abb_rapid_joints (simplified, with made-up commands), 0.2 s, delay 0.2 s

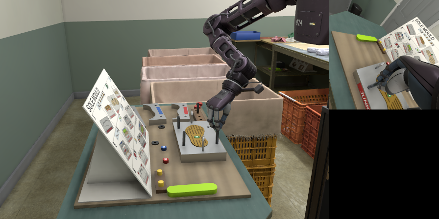R joints 55 47 -116 130 -7 -66 87, 326 -82 102, 7 -2 -100, 90 44 5, 1, tips 12 31 104, 20 44 105, 5 46 105, -8 36 48, -18 35 44. Torso joints 810. Base. Camera 607 784 483, -12 -93 -34, -99 13 -2
MoveAbsJ [55.5,47.4,-116.4,130.0,-7.1,-66.4,87.4], v10, fine, tool0;
g_MoveTo 0.9;
Set_thumb [12.1,31.5,104.2];
Set_index [19.9,44.3,105.2];
Set_middle [4.8,45.7,105.3];
Set_ring [-8.3,35.5,48.4];
Set_little [-18.4,34.9,43.5];
Set_torso [809.7];
Set_base [0.0,0.0,0.0];

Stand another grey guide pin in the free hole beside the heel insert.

MoveAbsJ [54.7,47.0,-116.3,128.7,-7.8,-65.6,87.7], v30, fine, tool0;
g_MoveTo 0.0;
Set_thumb [13.6,37.5,102.3];
Set_index [18.9,41.7,104.1];
Set_middle [4.7,41.8,103.2];
Set_ring [-8.3,35.7,48.4];
Set_little [-18.1,35.0,43.4];
